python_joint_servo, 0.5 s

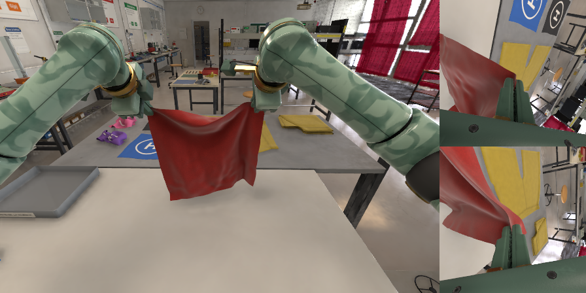R joints 100 19 -60 85 79 -110 -5, 674 -96 400, 78 4 -62, 62 4 78, 2. L joints 94 30 -51 90 87 -114 -8, 663 189 382, 72 -5 -69, 69 3 72, 2. Torso joints 290. Base. Head 0 30. Camera 176 0 550, 87 0 -50, 0 -100 0
right.servo_j([1.742, 0.329, -1.043, 1.483, 1.380, -1.918, -0.083])
right.gripper.move(0.002)
left.servo_j([1.638, 0.531, -0.897, 1.579, 1.516, -1.982, -0.138])
left.gripper.move(0.002)
torso.move(0.290)
base.move(0.000, 0.000, 0.000)
head.move(-0.002, 0.523)

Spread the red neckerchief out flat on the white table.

right.servo_j([1.732, 0.291, -1.060, 1.400, 1.329, -1.884, -0.092])
right.gripper.move(0.001)
left.servo_j([1.625, 0.506, -0.905, 1.514, 1.366, -1.894, -0.234])
left.gripper.move(0.001)
